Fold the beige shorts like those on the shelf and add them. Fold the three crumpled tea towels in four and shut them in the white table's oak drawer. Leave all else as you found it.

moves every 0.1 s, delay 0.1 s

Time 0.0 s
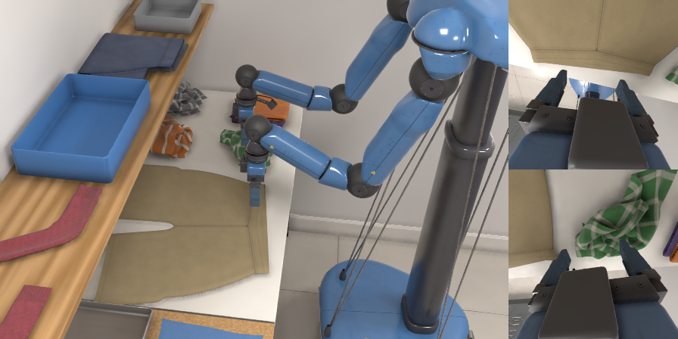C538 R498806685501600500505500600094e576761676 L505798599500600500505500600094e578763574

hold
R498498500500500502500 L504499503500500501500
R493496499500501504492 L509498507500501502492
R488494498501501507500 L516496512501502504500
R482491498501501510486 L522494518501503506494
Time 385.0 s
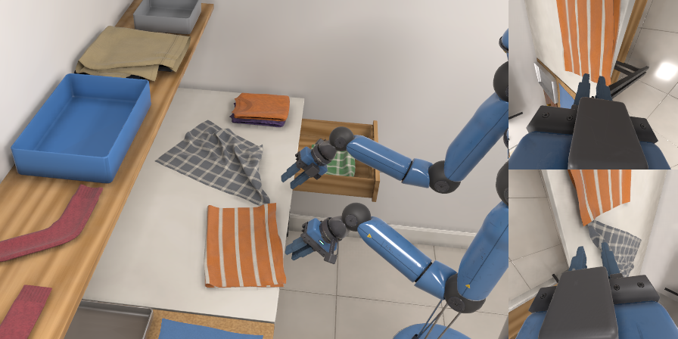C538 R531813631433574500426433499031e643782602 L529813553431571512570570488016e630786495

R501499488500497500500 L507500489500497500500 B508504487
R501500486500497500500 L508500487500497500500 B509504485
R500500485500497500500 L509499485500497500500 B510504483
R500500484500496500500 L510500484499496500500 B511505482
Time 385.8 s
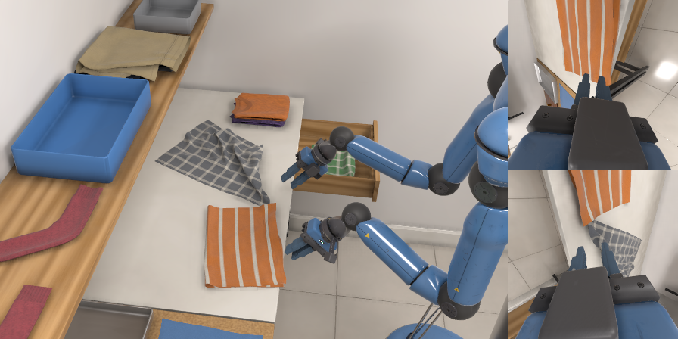C538 R531813632433574499426433500031e643783601 L529813553431571512570570488016e625786490

R501500479500495500500 L513500480500495500500 B514506477
R501500479500495500500 L513500479500496500500 B515506476
R501500479500495500500 L513500480500496500500 B515506476
R501500479500495500500 L513500479500495500500 B515506476
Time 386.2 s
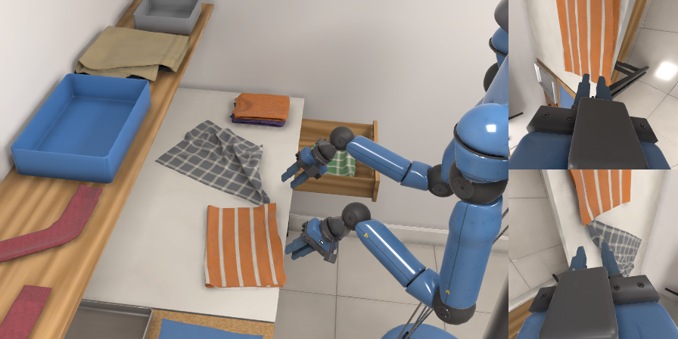C538 R531813632433574499426433500031e642784600 L529813553431571512570570487016e622786487

R501499480500496500500 L513500479500495500500 B514506476
R501499480500496500500 L513500480500495500500 B514506477
R501500479500495500500 L513500480500495500500 B514506477
R500500480500495500500 L513500480500496500500 B514506478
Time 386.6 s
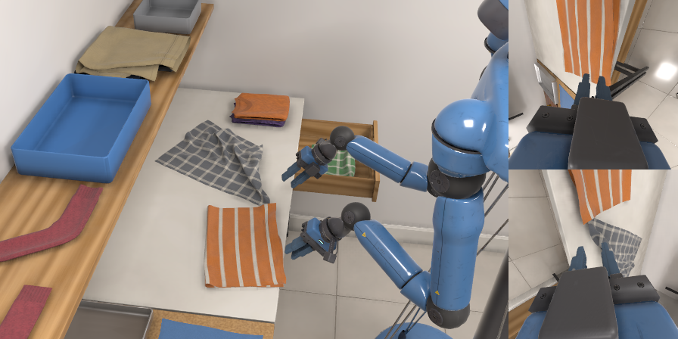C538 R531813632433574500426433500031e642784599 L529813554431571512570570488016e615784482

R500500482500496500500 L512499481500496500500 B513506479
R501500482500496500500 L511500482500496500500 B513505479
R501500483500496500500 L511500483499496500500 B512505480
R501499484499496500500 L510500484499496500500 B512505482
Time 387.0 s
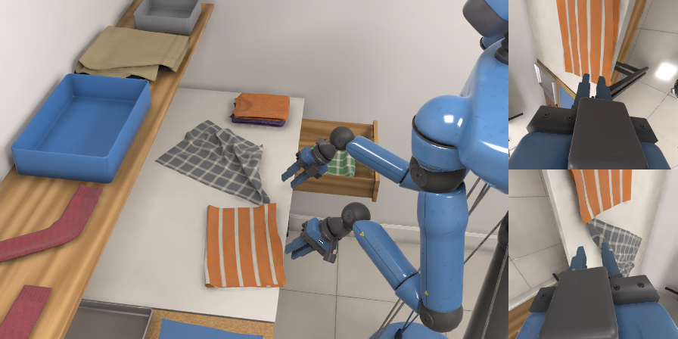C538 R531813632433574500426433500031e642785599 L529813554431571513570570488016e611782478

R501499485499497500500 L509500486500497500500 B510505483
R500500486500497500500 L508500486500497500500 B509504484
R500500488500497500500 L508499488500497500500 B508503486
R501499490500498500500 L507499490500498500500 B508503489
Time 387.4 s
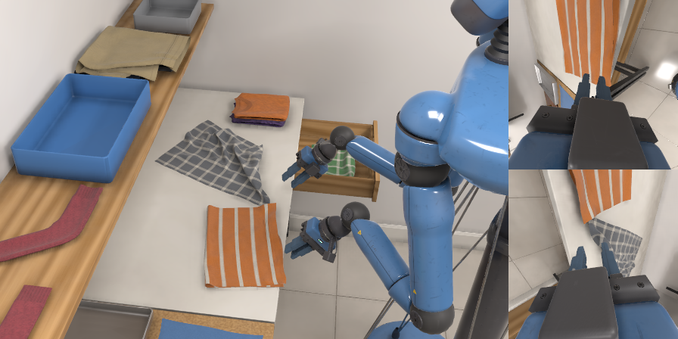C538 R531813633433575500425433500031e641785598 L529813554431571512570570487016e605780475

R501500491500498500500 L506500492500498500500 B507503490
R500500493 L504500493500498500500 B505502492
R500500495500499500500 L503500494 B503502494
R500499496 L503500496500499500500 B502501496
